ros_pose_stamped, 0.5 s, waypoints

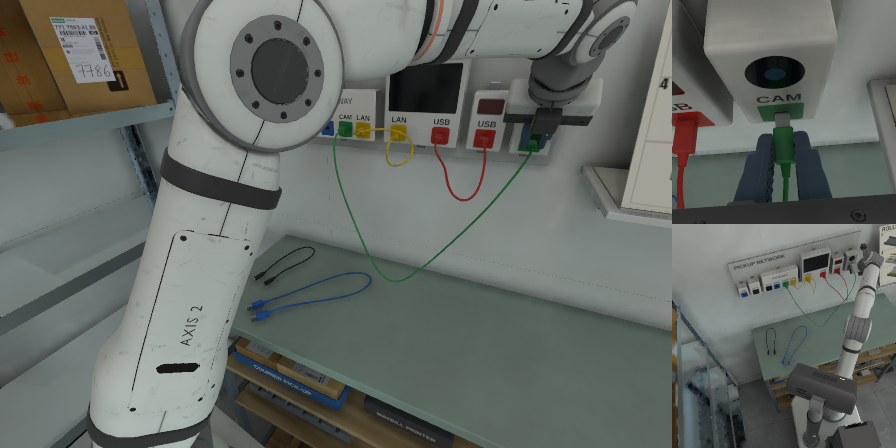R 681 -256 402, 66 7 -75, 11 -99 0, 15. Base. Camera 44 -264 549, 72 50 -49, 55 -83 -4
pose: {position: {x: 0.6810, y: -0.2564, z: 0.4016}, orientation: {x: -0.935, y: -0.052, z: -0.352, w: 0.017}}
gripper: {position: 0.0147}
base: {forward: 0.0000, left: 0.0000, turn_left: 0.000}

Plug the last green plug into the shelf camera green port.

pose: {position: {x: 0.7013, y: -0.2537, z: 0.4015}, orientation: {x: -0.935, y: -0.052, z: -0.352, w: 0.017}}
gripper: {position: 0.0000}
